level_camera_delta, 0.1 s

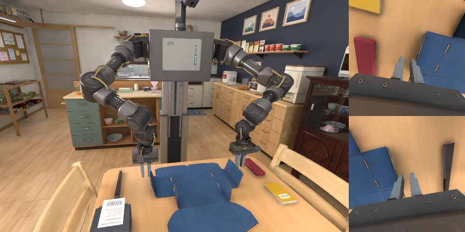R -119 506 681, 0 100 0, -98 0 -20, 15. L 340 505 770, 0 100 0, -98 0 -19, 15. Base. Camera 1290, 1 31 95, 100 -2 0

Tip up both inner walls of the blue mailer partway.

R494503498500500500501 L506504501500500500501 B500500500
